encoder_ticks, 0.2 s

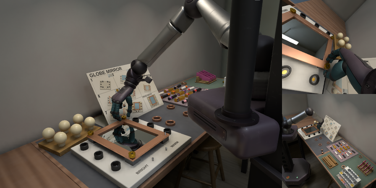R joints -3 61 37 89 9 35 -98, 438 335 65, 1 0 -100, -39 92 0, 36, tips 14 22 124, 24 72 125, 7 72 125, -10 41 66, -21 39 59. Torso joints 732. Base. Camera -401 446 436, 93 -22 -31, -25 -97 -6
2013,2745,2470,3063,2149,2449,938,36,14,22,124,24,72,125,7,72,125,-10,41,66,-21,39,59,732,0,0,2048

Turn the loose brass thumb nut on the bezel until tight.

1986,2792,2483,2956,2069,2637,833,36,14,22,124,24,72,126,7,72,126,-10,41,65,-21,39,58,732,0,0,2048
